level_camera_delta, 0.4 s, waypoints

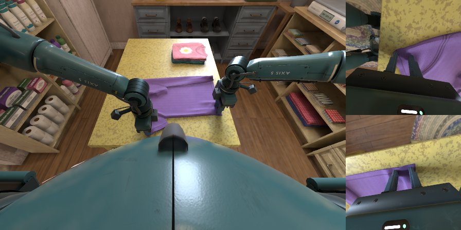R 205 466 352, 0 100 1, 5 1 -100, 30. L -98 466 247, 0 100 0, -4 0 100, 29. Base. Head 0 56. Camera 1281, 0 83 56, 100 0 0

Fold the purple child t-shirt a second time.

R500501496501500500506 L500501495501500500507 B500500500 E500499
